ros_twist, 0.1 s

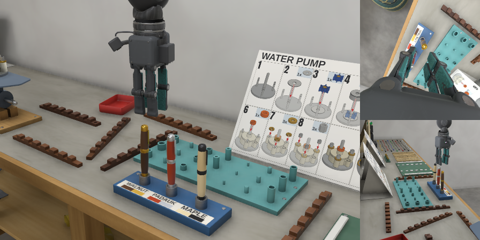R 696 -199 222, -1 0 -100, 92 39 -1, 32. Base. Camera 185 -852 509, 63 69 -37, 74 -67 0

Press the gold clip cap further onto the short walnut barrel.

twist: {linear: {x: 0.002, y: 0.024, z: -0.054}, angular: {x: -0.02, y: 0.02, z: -0.62}}
gripper: {position: 0.032}
cmd_vel: {linear: {x: 0.000, y: 0.000}, angular: {z: 0.00}}
